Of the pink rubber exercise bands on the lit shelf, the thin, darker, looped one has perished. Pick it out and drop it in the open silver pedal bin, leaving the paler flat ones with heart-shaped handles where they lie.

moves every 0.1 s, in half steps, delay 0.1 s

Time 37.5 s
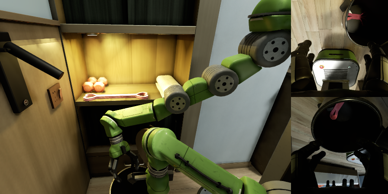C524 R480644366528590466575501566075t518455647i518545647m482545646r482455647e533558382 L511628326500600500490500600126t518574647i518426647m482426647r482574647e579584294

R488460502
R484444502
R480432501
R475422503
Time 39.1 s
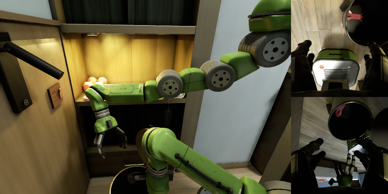C524 R467613368528590466575501566075t518455647i518545647m482545646r482455647e525542383 L511628326500600500490500600126t518574647i518426647m482426647r482574647e579584294

hold
hold
hold
hold
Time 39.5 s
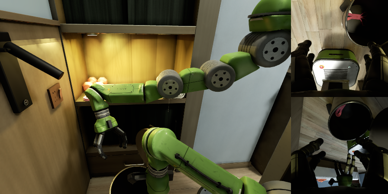C524 R467613368528590466575501566075t518455647i518545647m482545646r482455647e525542383 L511628326500600500490500600126t518574647i518426647m482426647r482574647e579584294

done
